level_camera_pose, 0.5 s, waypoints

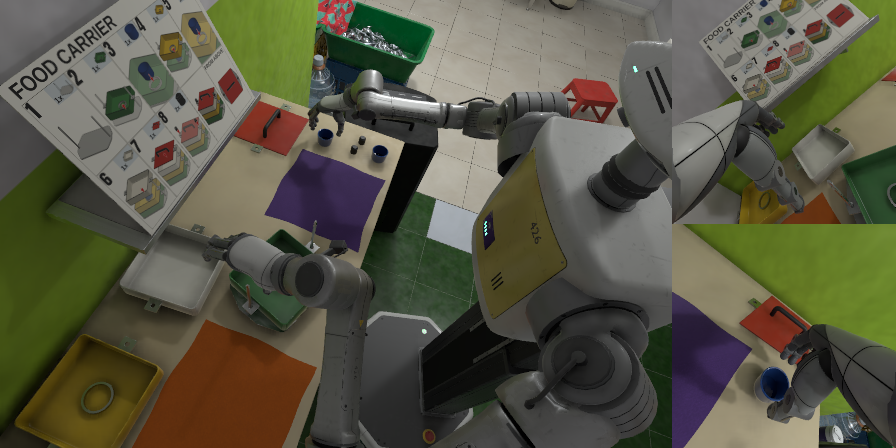R 95 936 990, 1 100 0, -94 1 34, 72, tips 11 7 134, 25 95 135, 7 95 135, -12 95 131. L -81 682 335, -27 95 15, 83 31 -47, 104, tips 9 10 133, 25 -112 135, 6 -113 135, -11 -113 131. Base. Camera 1817, 11 83 54, 99 -14 0
R524734498501600500406501534072t500500500i500500500m500500500r500500500 L480671334473595515583531453104t500500500i500500500m500500500r500500500 B500500500

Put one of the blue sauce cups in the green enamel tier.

R524742498500600500406500534072t500501500
